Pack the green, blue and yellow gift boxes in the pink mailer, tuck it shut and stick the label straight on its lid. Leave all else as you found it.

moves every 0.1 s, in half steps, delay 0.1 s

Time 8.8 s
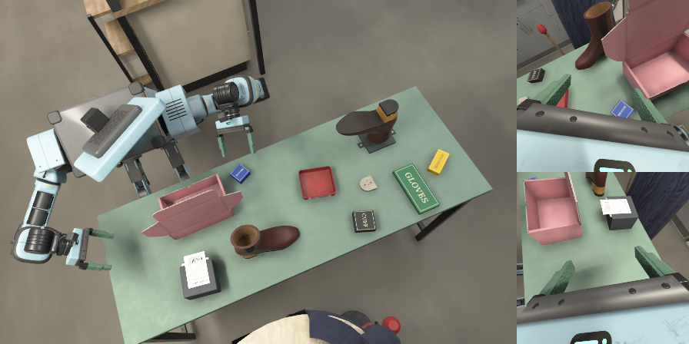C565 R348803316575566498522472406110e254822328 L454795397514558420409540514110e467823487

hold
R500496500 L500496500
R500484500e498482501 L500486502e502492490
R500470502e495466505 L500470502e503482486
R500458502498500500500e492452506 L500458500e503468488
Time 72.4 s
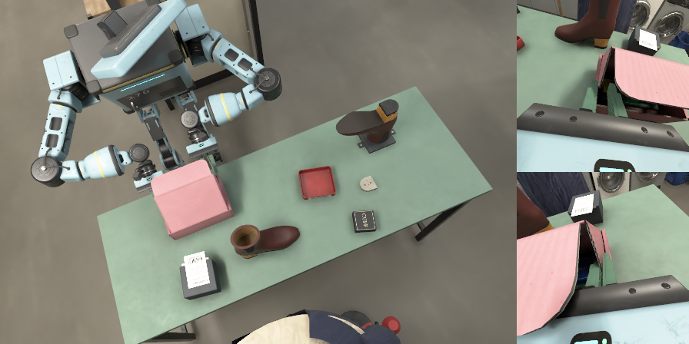C565 R380822360532552421407502464003e290780382 L426815390528554421405500467025e483776460

L480464514530538497540
L479464509530540497540
L479464503529540499535
L478466498531540500500
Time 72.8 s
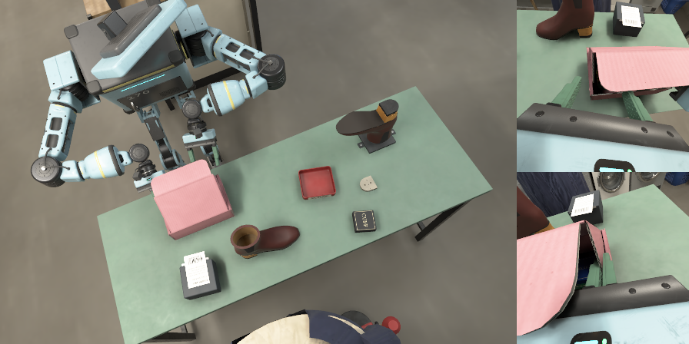C565 R380822360532552420407502464003e290780381 L422807394508569429400506494082e487766464

L479466495532540498500e494456499
L478468490532542498500e486460488
L476472488532540498500
L473480483531540500500
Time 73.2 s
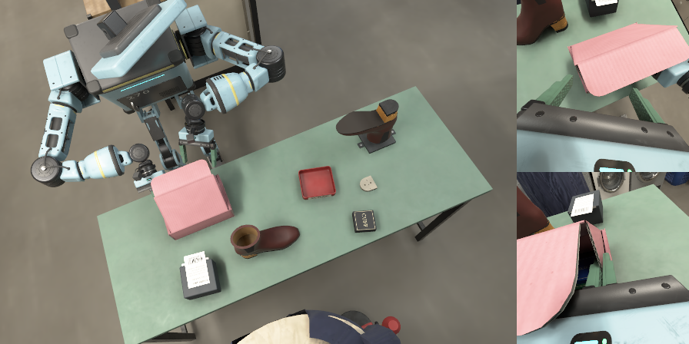C565 R380822360532552421407502464003e290780382 L417799392490584446403505525103e486757465

L473486477529540499500
L473494475530540497500
L473496475530542497500
L474500473530542497500
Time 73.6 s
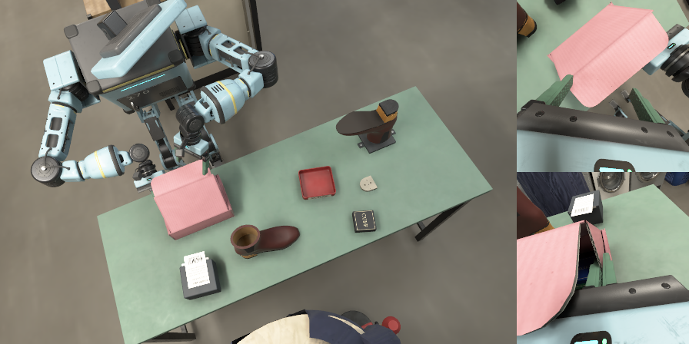C565 R380822360532552420407502464003e290780382 L412796388479593471415497553103e479754455

L474504471530540497500
L476506471530540497500
L480508472530540497500
L483508471527538499500
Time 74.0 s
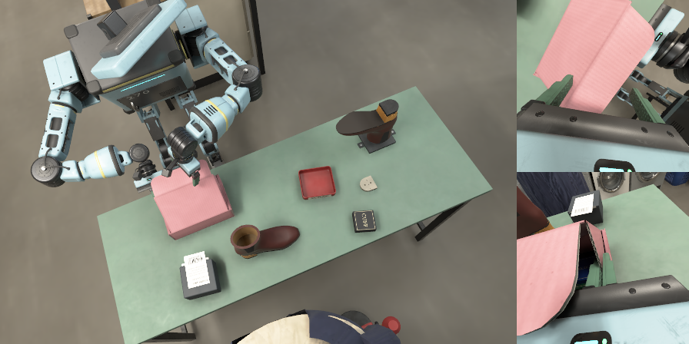C565 R380822360532552420407502464003e290780382 L406796381476597500435484574103e465755442

L487510472525536498500
L490508473523532498500
L491506477519528497500
L493506480517524498500
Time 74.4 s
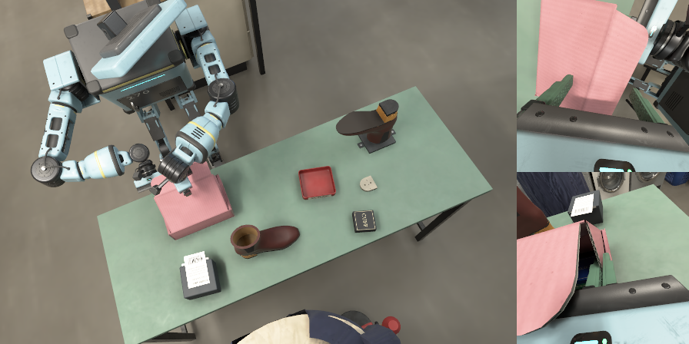C565 R380822360532552420407502464003e290780382 L403798376480595526457468584103e444757432

L497504487511514499500
hold
L504500499
hold
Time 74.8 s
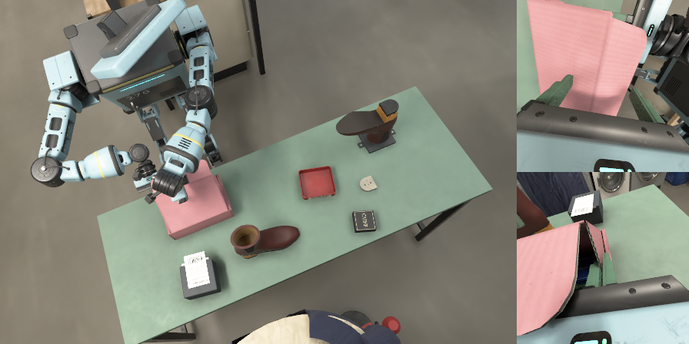C565 R380822360532552421407502464003e290780382 L402799373485592536467461586103e428757428

R500500500500500500490 L500500498498500500503
L500510500502500500500
L500524502506500501500
L500532502506500501500
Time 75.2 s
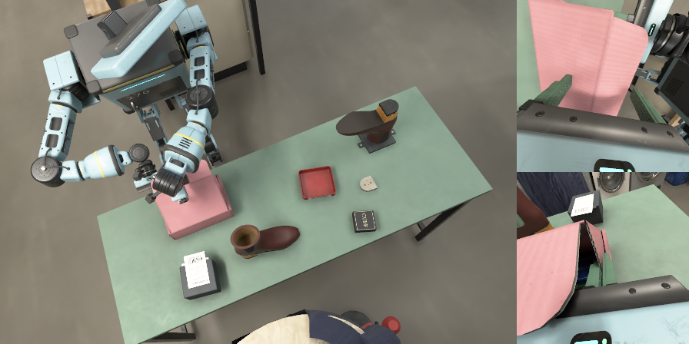C565 R380822360532552421407502464003e290780382 L402800373485592536467461586106e428758428

R500500498500500500515 L498532501506500501500
L500522500
L500510500502500500500
R500500500
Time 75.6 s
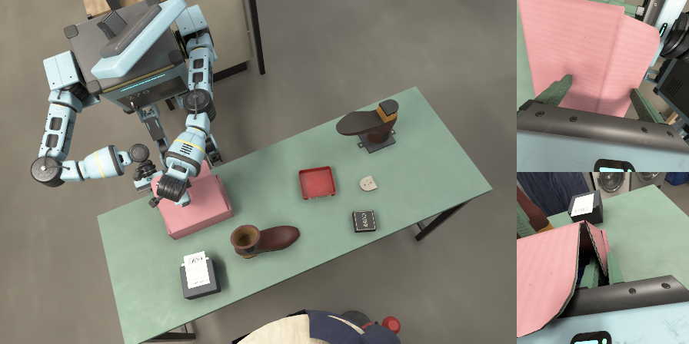C565 R380822360532552421407502464018e290780382 L402805373484591539467457584106e426761427

R500500502
R494492515
R488482530 L500502502
R478472540500498500500
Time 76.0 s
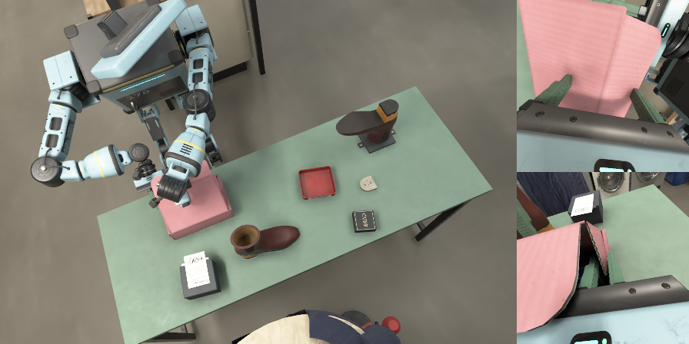C565 R380822361532552421407502464018e290780382 L402806373484590539467457584106e425761427

R465470541502496500540
R445480523510492501540
R426494498516486502540e392470526 L500502502502500500495
R418502475520482503540e369466543 L498504501498500500500
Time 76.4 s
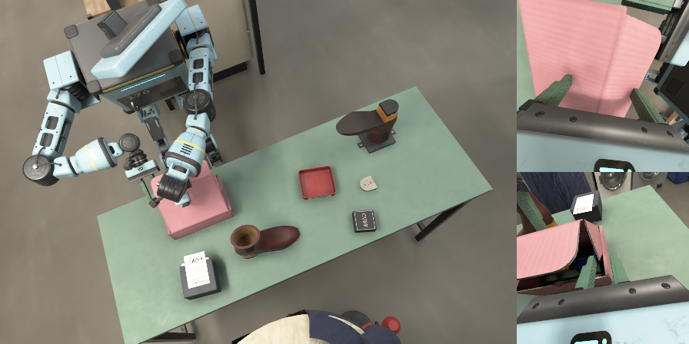C565 R372816369534554423408503461034e281778383 L402806373484591539467457584106e426761427

R419508463524482504540e375470555 L497508503492500498500
R444512444524480502538e407474549 L499510504487500495500
R477514428524480502500e454476526 L499514506485500494500
R509514416524480502500 L499514504483500494500
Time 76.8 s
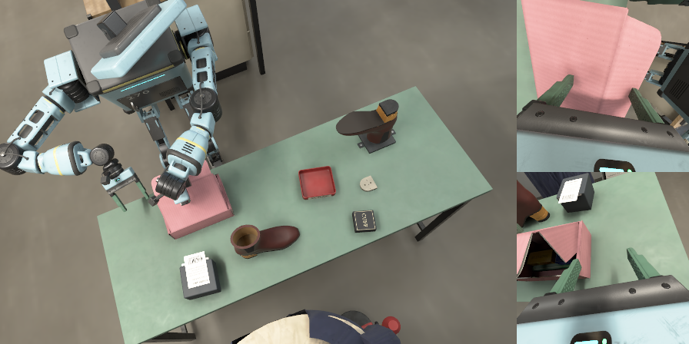C565 R356818361542566438414508449091e256771392 L401807374486593534466463586101e433761428

R535512412524480502500 L501514504483500494500
R555514415524480502500 L499512504485500494500
R565514422524480502500 L499510504488500497500
R578516435524480502500 L500508502492500498500
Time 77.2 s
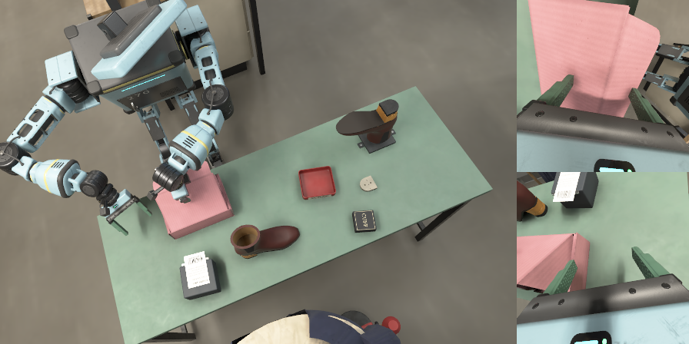C565 R362821342549577458422516439100e262768389 L401810375491597523465475590101e442761430

R588518448524480502500
R595522466524480502500
R598524480522482503500
R595528491520484503500
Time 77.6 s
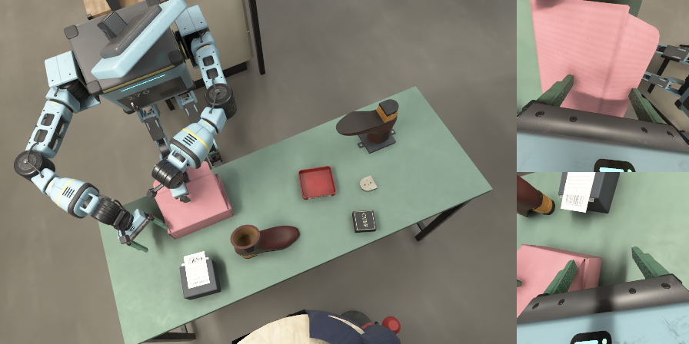C565 R381824330552583481432527432100e286771381 L401810375491598520465479591101e444761431

R587532497518486502500
R569536503514488502500
R552540507508492500500
R531538510 L500502500496500499495
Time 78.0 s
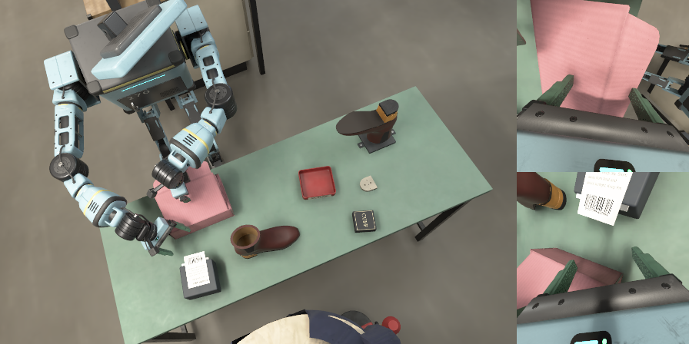C565 R399831330552586499439536429100e313777381 L401810375491598520465478591101e444761431

R515526512 L500506500491500496500
R504514507 L500510500485500494500
L500512498481500493500e524490510
R500502500 L501512496479500493494e522488510
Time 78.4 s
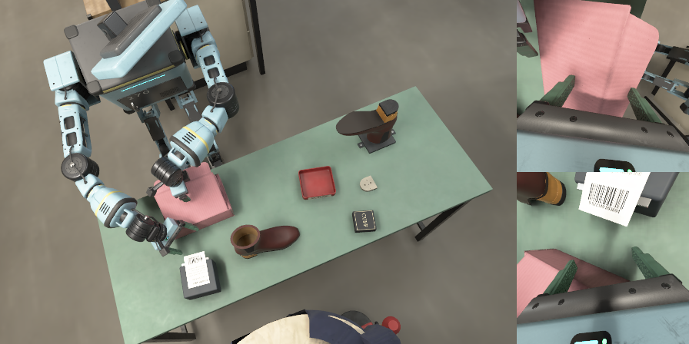C565 R404837332552585500440537429100e318780383 L401812375494599514464485592096e446760432

R500500500 L501510494477500492500
L501512494477500492493
L503512495477500492500
L504512493478500490492
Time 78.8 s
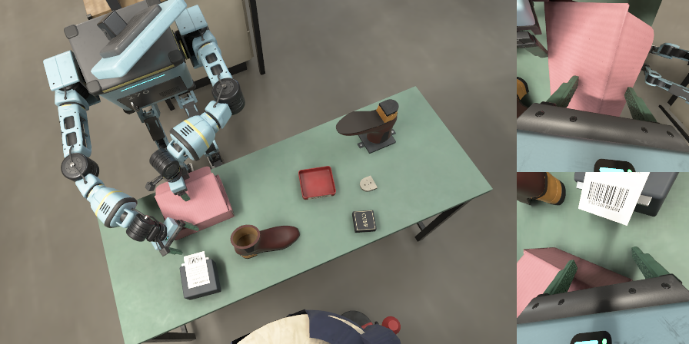C565 R404837332552585500440537429100e318780383 L401814374500600498463502593084e451758434

L504510493478500490500
L504510493478500490490
L504510491475500492492
L504510491475500492490
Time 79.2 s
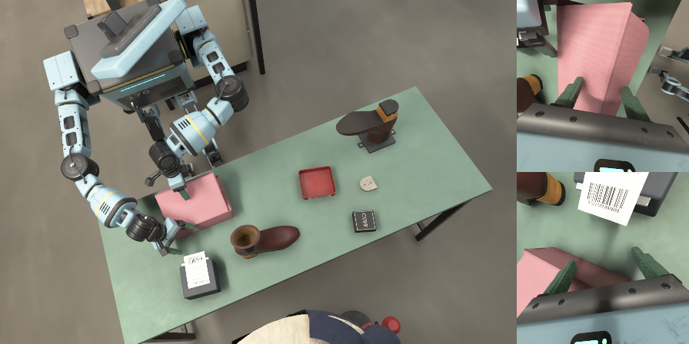C565 R404837332552585500440537429100e318780383 L402816373506598481464520591067e454757436

L504510491476500490491
L505510489478500490500
L504508491482500491500
L504506493487500495500
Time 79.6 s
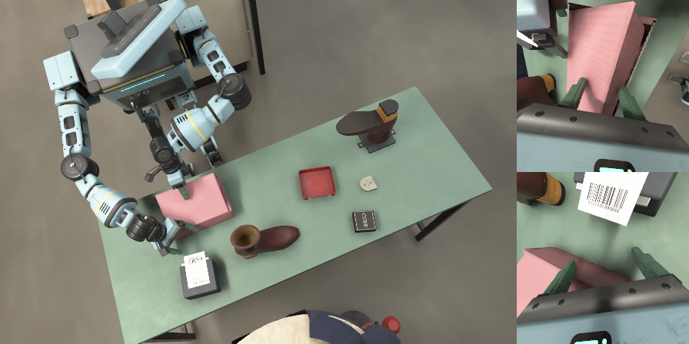C565 R404837332552585500440537429100e318780383 L402817372513593465466537587060e456756437

hold
hold
hold
L503506497497500497500
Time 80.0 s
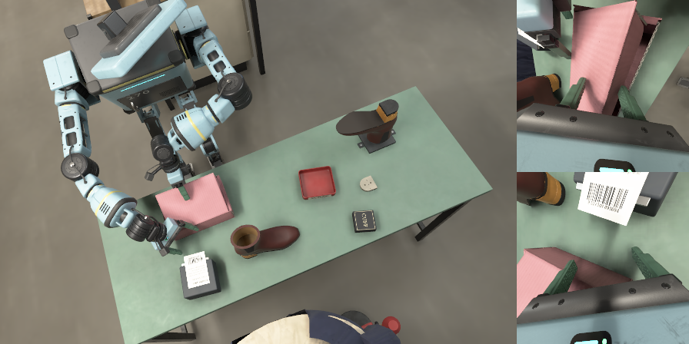C565 R404837332552585500440537429100e318780383 L402818372514591460467542584060e456756437

L502510499493500496500
L502514500493500496500
L502516500492500498500
L500518502498500500500
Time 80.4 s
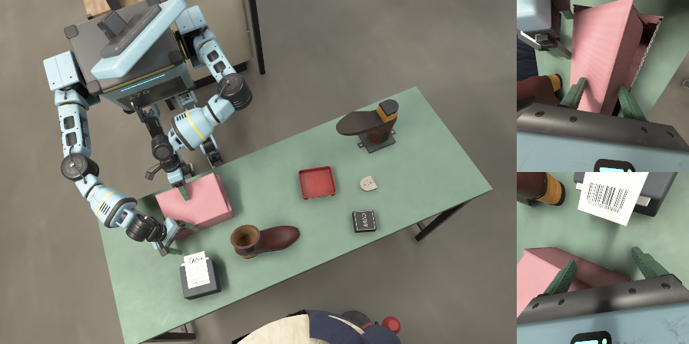C565 R404837332552585500440537429100e318780383 L402819372516589457468546583060e456756437

L499518506506500501513
L498514508517500504500
L498510510525500508500
L497504512526500511500
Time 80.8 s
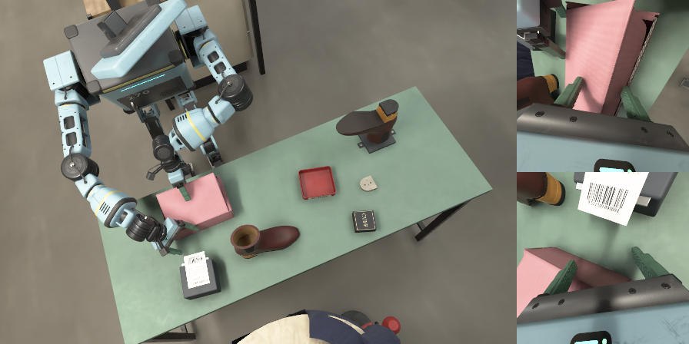C565 R404837332552585500440537429100e318780383 L402822373515591460468542585073e457758437

L494506517528500511519
L493508519527500509500
L494510515521500507500
L494518515515500506500
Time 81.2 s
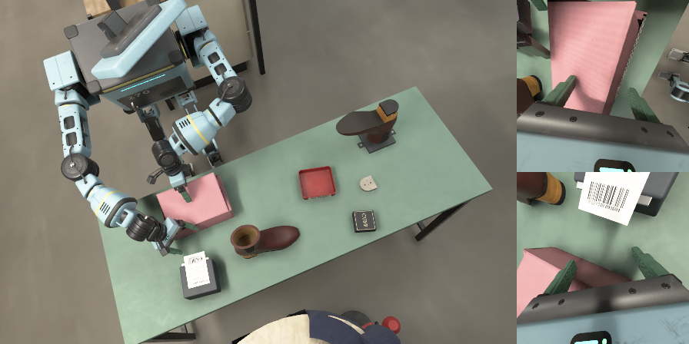C565 R404837332552585500440537429100e318780383 L401822376508597477465524591093e456760436

L495522513512500503500
L495526511510500502500
L496528507
L499528506e497508497
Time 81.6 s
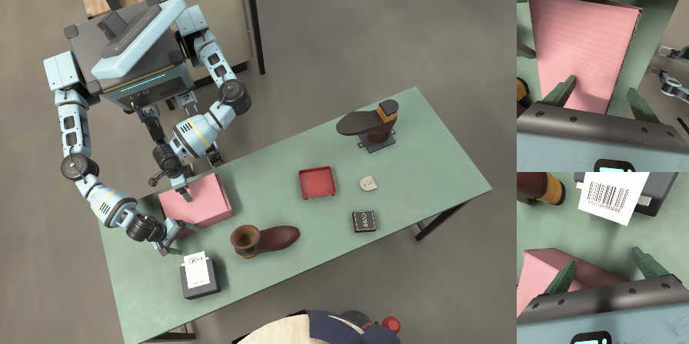C565 R404837332552585500440537429100e318780383 L400826378505599485464516592093e455763436

L499526504
L500522502
L500516502
hold
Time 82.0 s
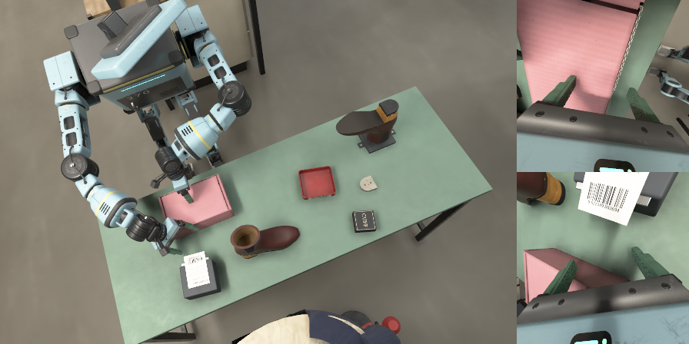C565 R404837332552585500440537429100e318780383 L400831379505599486465515592092e455764435

L500510502
hold
hold
R496486491 L500486502
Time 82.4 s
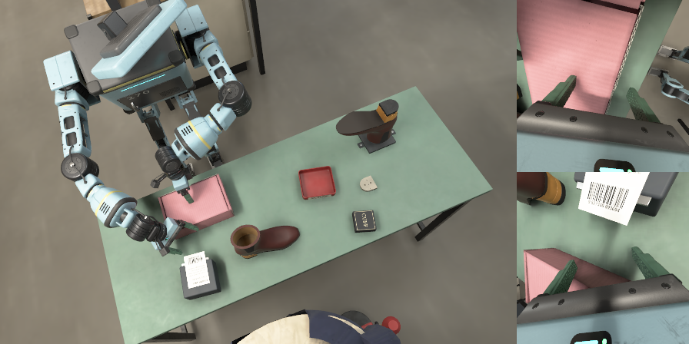C565 R404837332552585500440537429100e318780383 L400831379505599485465516592093e455764436

R490468483 L501464504
R478448482 L507442514
R468438488500500502500 L517440531
R471436493492496506500 L532450552
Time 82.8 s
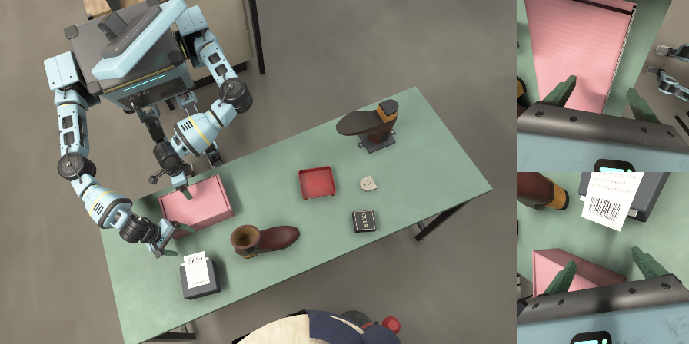C565 R401829329552586500440536429100e317777382 L401823381504599486465515592092e457761436

R481448495485490511460 L544464571
R495464497475484516460e499458498 L553470584
R509476498470478521460 L556474589
R516484500465476522471 L556474587
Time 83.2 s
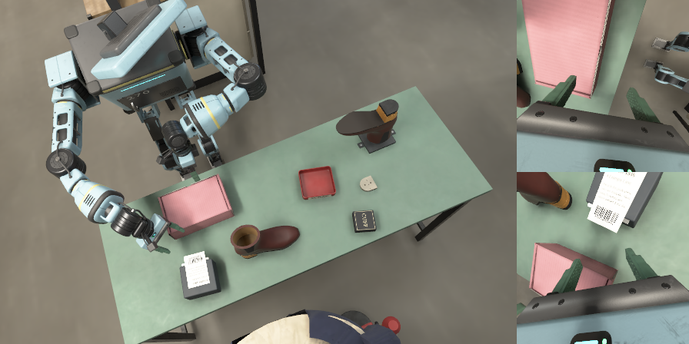C565 R397819328544589492444520420072e312769381 L410815397504599486465515592092e469755446

R516490502465476522500 L559474583
R516494502465476524500 L564466572e561480577
R517498504465478524500 L570458559
R517504504465476524500 L579450547
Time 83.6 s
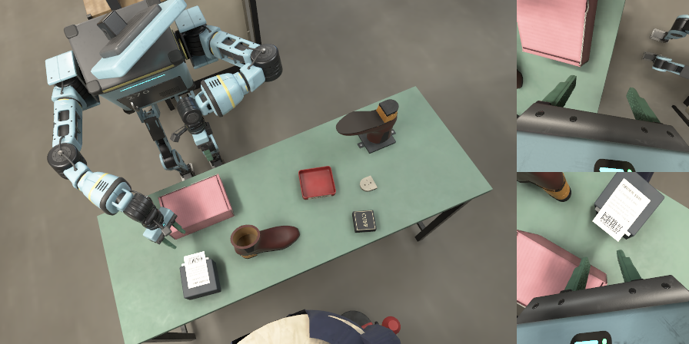C565 R401817329531591474459489409050e317763382 L423808414504599486465515592092e483752462

R517512504465476522500 L585446538
R516516502464476522500 L585444532
R514518502465476524500 L583446531
R514518502465476524500 L572454526
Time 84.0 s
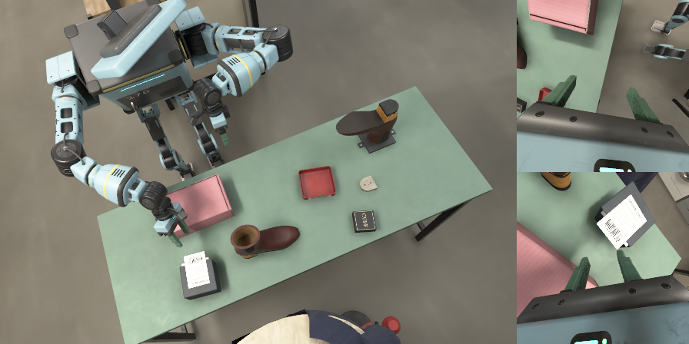C565 R405819329523586455480459411050e321759383 L441796422504599486465515592092e493750480

R513516499465478522500 L555464520e512496549
R511518499465478522500 L530482512e505492528
R511518499465478522500 Le502498509
R511514499471480517500 L500498498
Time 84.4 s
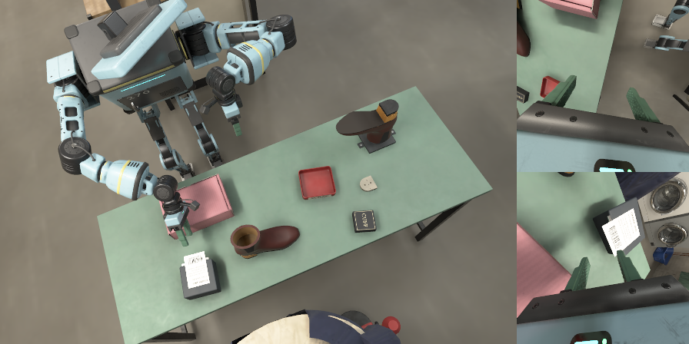C565 R407823329518575437504435424050e326759385 L451790426504599486465515592092e497750492

R508516500478484515500
R504506499487492509500
hold
hold
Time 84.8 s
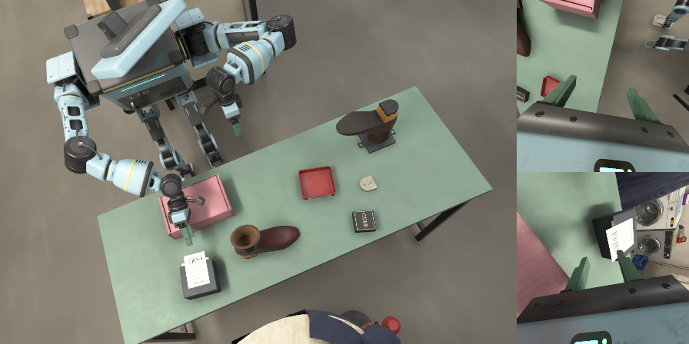C565 R409825329518567428517426435050e329759386 L451790426505599486465515592092e496750492

hold
R504502484
R508504469
R511506457
R510506453498500500500
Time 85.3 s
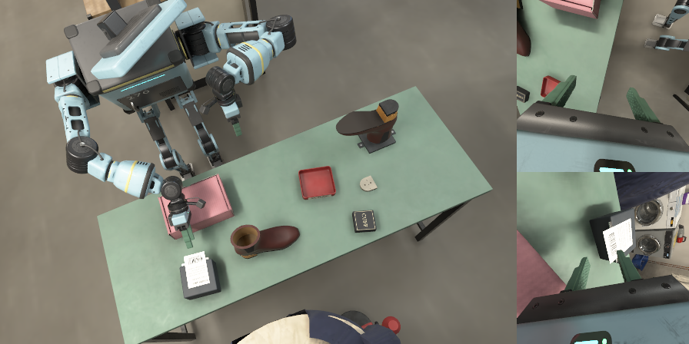C565 R410826326518567428516426435050e330761386 L451790426505599486465515592092e496750492

R509504457
R509502463
R507500471
R505500479
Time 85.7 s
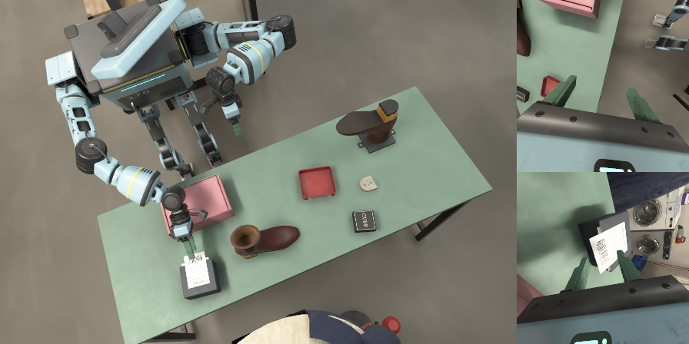C565 R412827317518567428516426435050e335766388 L451790426505599486465515592092e496750492

R503500488
R501500496
hold
R500498500500500500460
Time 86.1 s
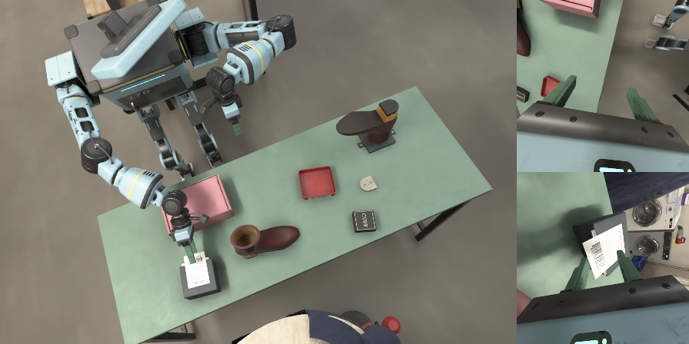C565 R413827314518567428516426435050e338768389 L451790426505599486465515592092e496750492

R500500500500500500460
R500500500500500500460
R500498494498500500464
R501502490
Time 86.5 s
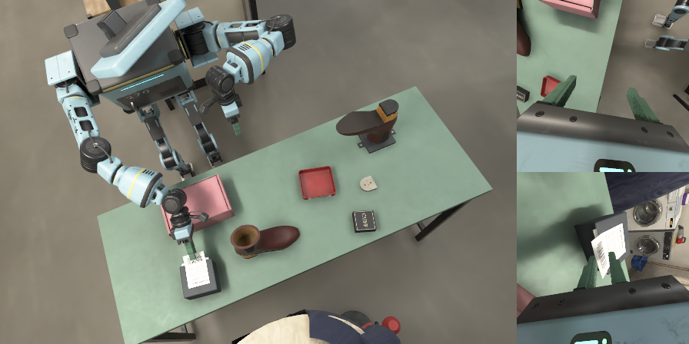C565 R412826315518567428516426435014e337768389 L450790426505599486465515592092e496750492

R501508494
hold
hold
R500506502
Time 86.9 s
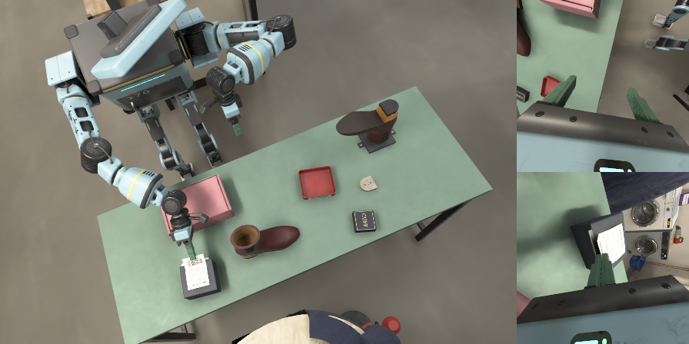C565 R413826313518566427516425436000e338768389 L451790426505599486465515592092e496750492

R500498502
R500486502
R500468502
R500454502
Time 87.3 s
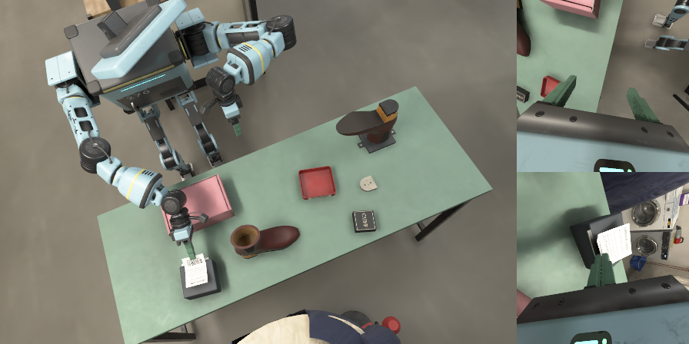C565 R413824313518566427516425436000e337767389 L451790426505599486465515592092e496750492

R501446502
R500440500
R500444500
R500458500e499470504
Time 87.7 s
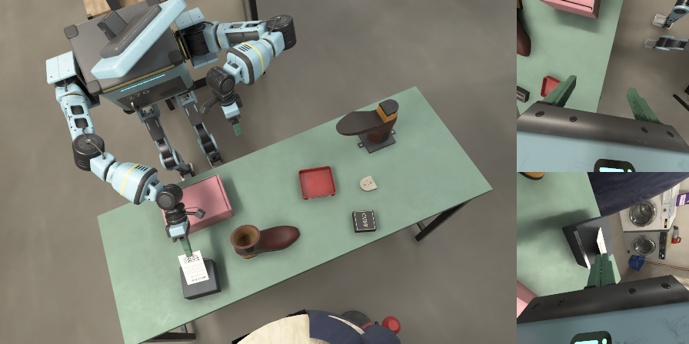C565 R413812314518566428516425436000e335760388 L451790426505599486465515592092e496750492

R500476500
hold
hold
hold
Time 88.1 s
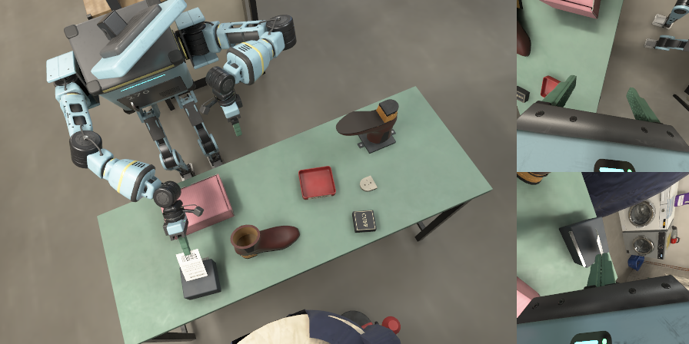C565 R413807314518566428516425436000e335756389 L451790426505599486465515592092e496750492

R498496524498498500500
R494492554494496499500
R492490579492494498500
R491492593490494498500
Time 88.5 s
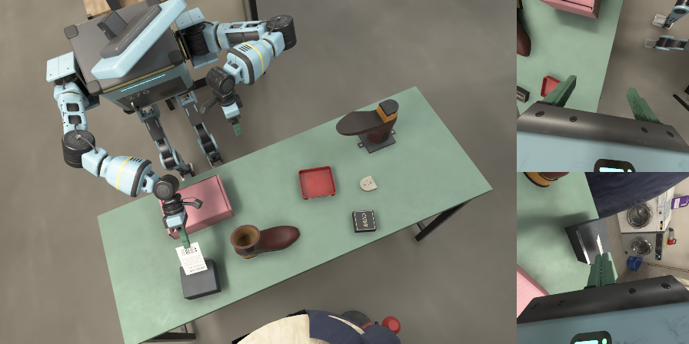C565 R412806321520564426517423438000e331752388 L451790426505599486465515592092e496750492

R491494601490494498500
R490496603490494498500
R490496603491494496500
R490496603491494496500e492474506
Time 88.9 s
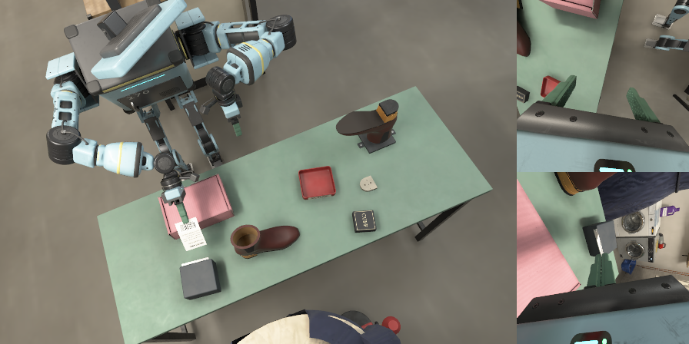C565 R409805343526558423518418445000e324744387 L451790426505599486465515592092e496750492

R491496601490494498500e502476509
R493496599490494498500e514480512
R495498585492494498500
R495498567494496499500
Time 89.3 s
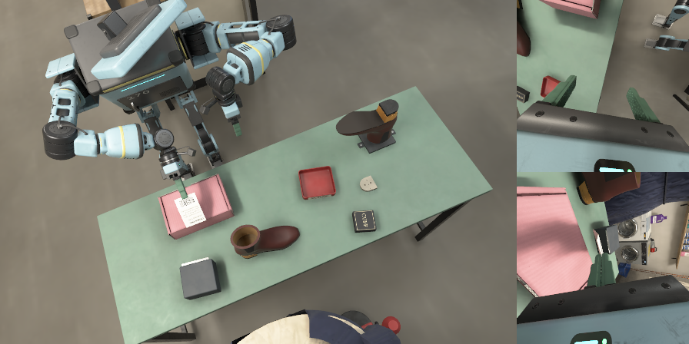C565 R407804365531551420518414452000e324739389 L451790426505599486465515592092e496750492

R497498536496498499500
R499500512
hold
hold
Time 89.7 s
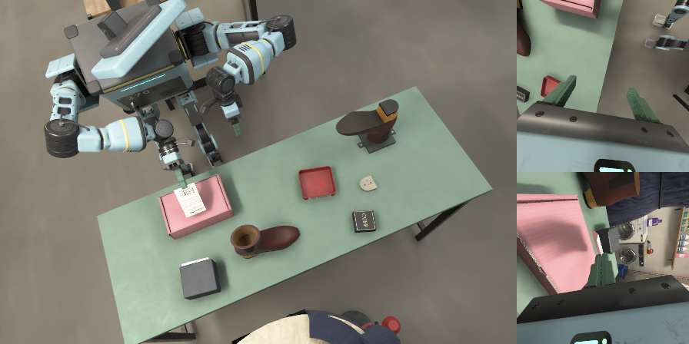C565 R406803371533549419518413454000e326738390 L451790426505599486465515592092e496750492

hold
R499520504
R496540509
R493556513503500503500
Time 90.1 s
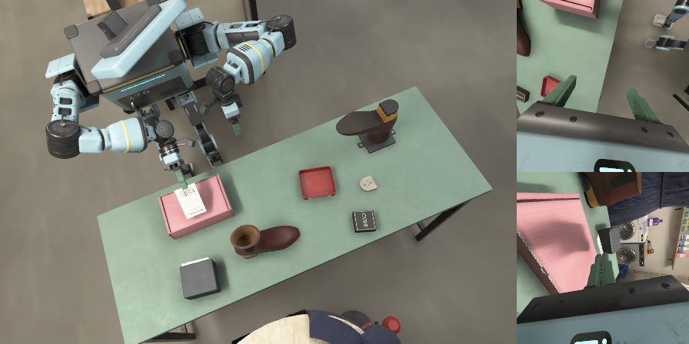C565 R406806372533549419518413454000e326739390 L451790426505599486465515592092e496750492

R493560513509500504500
R494558515517500506500e507522496
R495550513521500507500
R498538510521500507500
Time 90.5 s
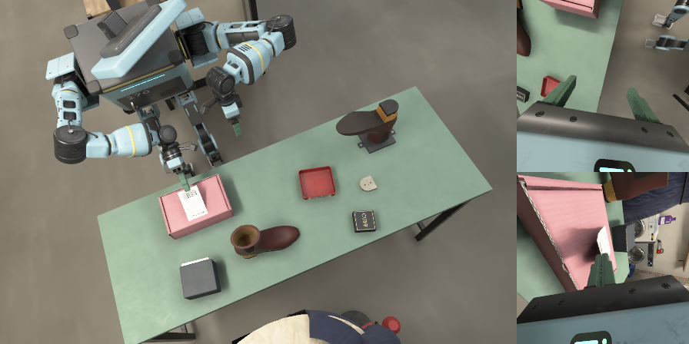C565 R404818375531557424521418447000e328746388 L451790426505599486465515592092e496749492

R499530506519500507500
R500514502511500505500 L500500500
hold
hold
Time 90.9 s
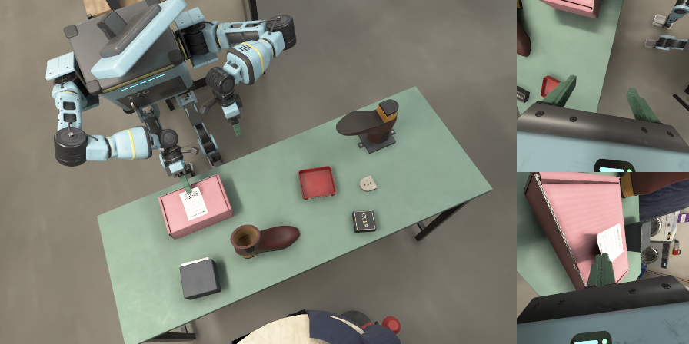C565 R404824376528566431525425438000e328748387 L451790426505599486465515592092e496749492

R500500500500500500513
hold
hold
hold
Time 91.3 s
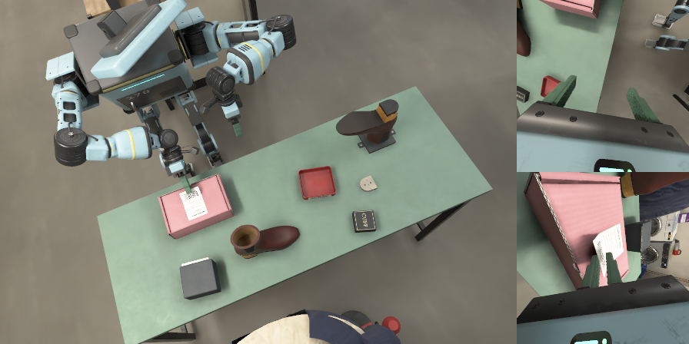C565 R404824376528566431525425438013e327748387 L451790426505599486465515592092e496749492

R500498502
R495494511
R491490520
R488486530
